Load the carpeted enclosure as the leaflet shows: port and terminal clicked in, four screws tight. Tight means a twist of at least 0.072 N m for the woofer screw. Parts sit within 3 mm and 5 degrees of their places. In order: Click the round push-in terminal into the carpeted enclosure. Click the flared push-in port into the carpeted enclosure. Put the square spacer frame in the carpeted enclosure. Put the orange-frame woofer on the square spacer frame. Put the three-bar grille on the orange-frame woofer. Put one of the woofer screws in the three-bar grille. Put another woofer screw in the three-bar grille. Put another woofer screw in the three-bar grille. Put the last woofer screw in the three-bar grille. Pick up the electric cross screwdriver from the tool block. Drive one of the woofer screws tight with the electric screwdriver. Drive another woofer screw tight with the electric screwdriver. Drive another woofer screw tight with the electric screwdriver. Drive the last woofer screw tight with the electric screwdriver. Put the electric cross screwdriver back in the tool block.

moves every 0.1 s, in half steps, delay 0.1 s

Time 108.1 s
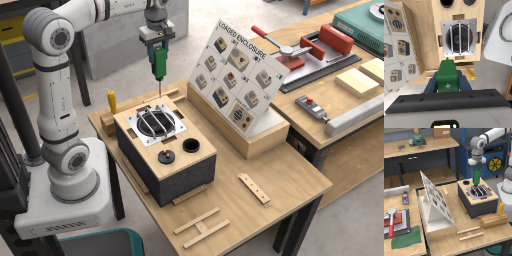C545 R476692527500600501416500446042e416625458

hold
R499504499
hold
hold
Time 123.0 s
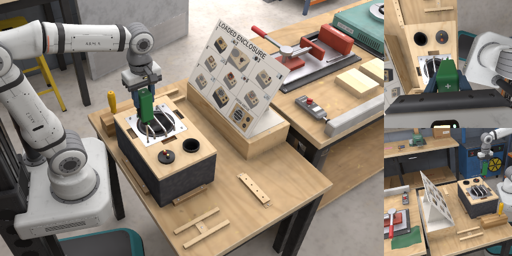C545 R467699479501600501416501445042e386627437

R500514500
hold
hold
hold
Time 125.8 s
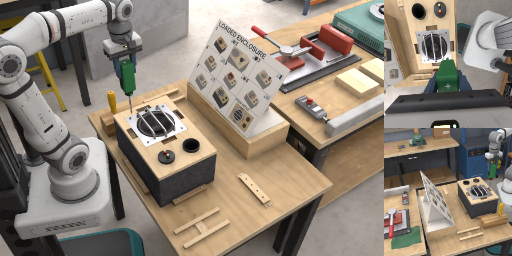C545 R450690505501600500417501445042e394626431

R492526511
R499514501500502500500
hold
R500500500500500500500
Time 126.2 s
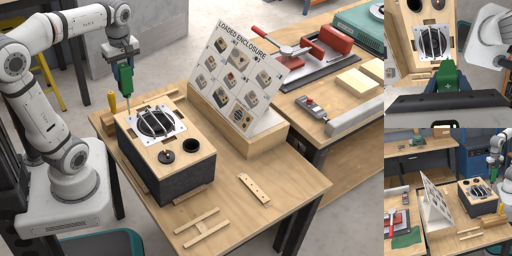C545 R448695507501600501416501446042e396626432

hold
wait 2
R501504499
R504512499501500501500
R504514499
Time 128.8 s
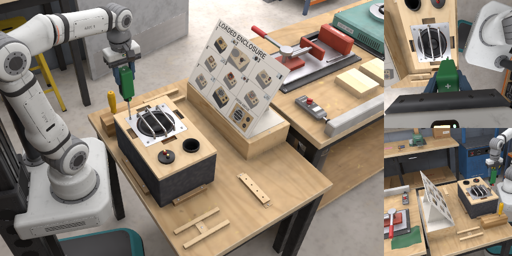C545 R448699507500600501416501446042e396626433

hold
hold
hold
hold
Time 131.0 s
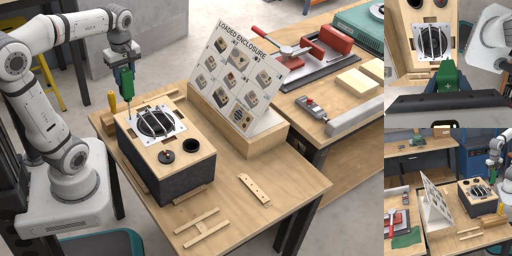C545 R448700507500600501419501442042e396626433

R497464523
R497468548
R495490579
R492514599500502500500
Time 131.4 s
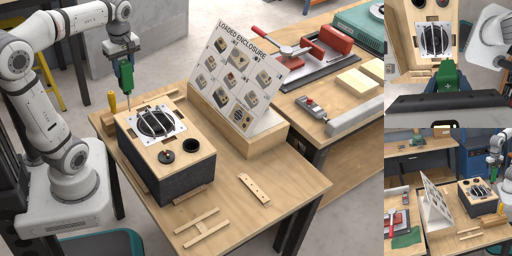C545 R448693512500600501419501442042e398625435

R491534609500504500500
R491542606501504501500
R492552602
R492562593503502500500
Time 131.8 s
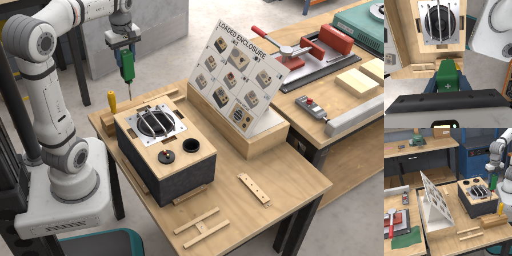C545 R446698533500600500418500443042e408624451

R492574576501504499500
R495578554
R497562528
R500538508
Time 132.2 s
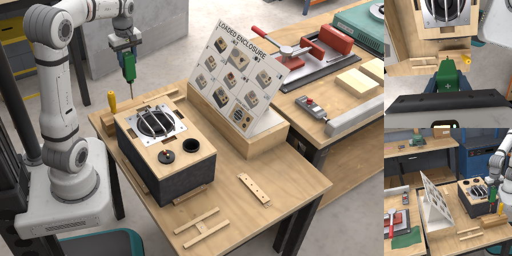C545 R445713549500600501416501445042e414626467

R500516497
hold
hold
R500498500
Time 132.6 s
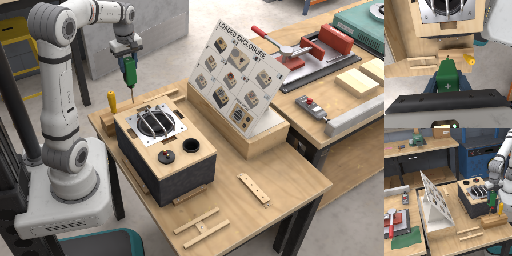C545 R445718550500600501416501445042e415626469

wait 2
R500516500
R497534500
R499540501
R500534500
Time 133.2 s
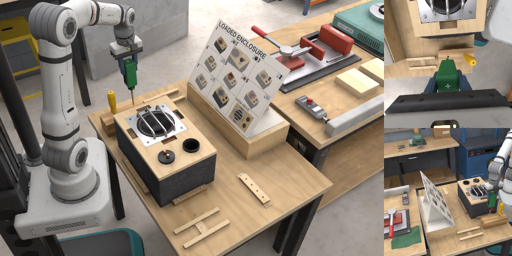C545 R445722550500600501416501445042e415627471

R500538497
R499548499
R500556500
R500556500
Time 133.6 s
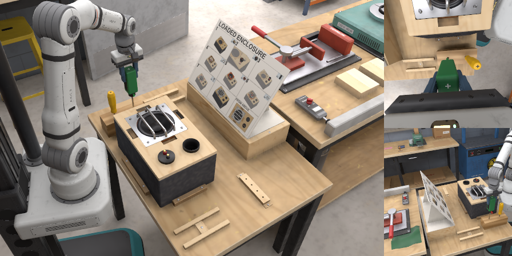C545 R445730550500600501416501445042e417628474

R500544500
R500528500
R499512499
R499502499500500500500
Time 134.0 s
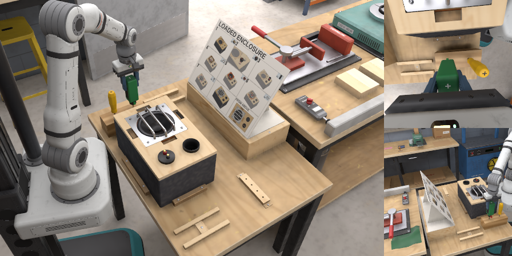C545 R445740551500600501416501445042e419629479

hold
hold
R500500500499500501518
hold
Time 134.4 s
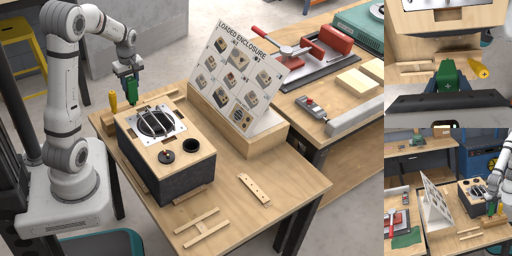C545 R445741550500600501416501445042e419630479

hold
hold
hold
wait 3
R500476500
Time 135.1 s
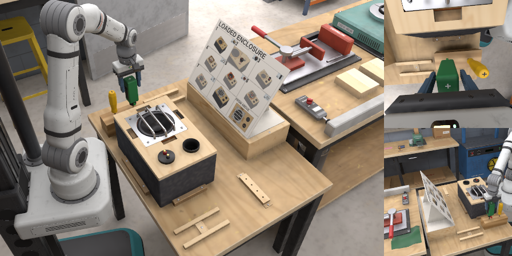C545 R445741550500600500416500445060e419630480

R500450500
R500422500
R501408501500500500540
R501408501500500500540
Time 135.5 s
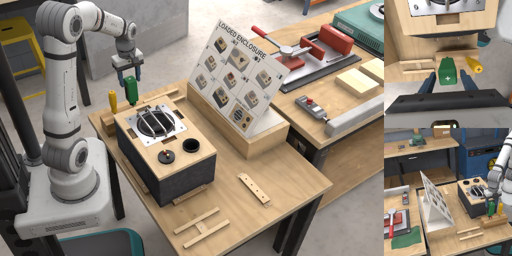C545 R445732550500600501416500445060e417628475

R500418500500500500540
R500442500500500500540
R500466500500500500534
R501486501
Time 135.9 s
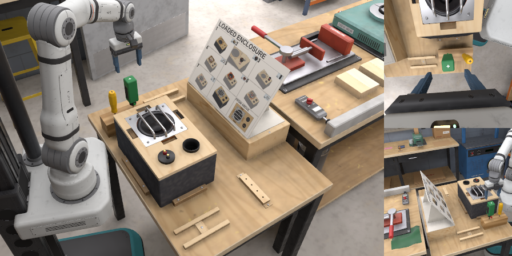C545 R445715550500600501416501445085e415626469

hold
R500500500
hold
hold
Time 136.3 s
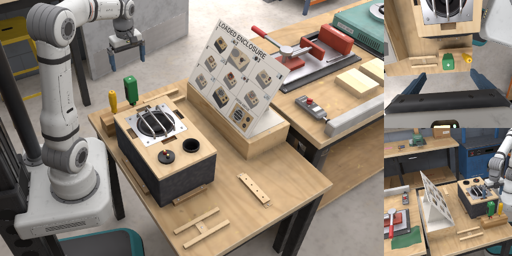C545 R445713550500600501416500445110e415626468

hold
hold
hold
hold
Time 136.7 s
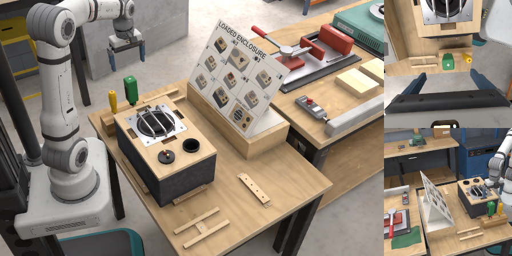C545 R445713550500600501416500445110e415626468

hold
hold
hold
hold
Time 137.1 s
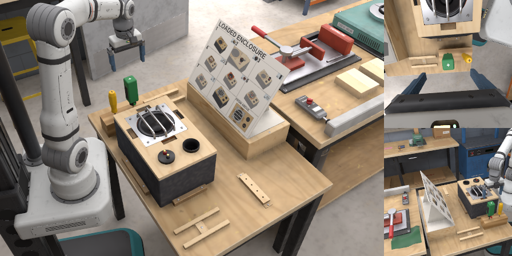C545 R445713550500600501416500445110e415626468

done
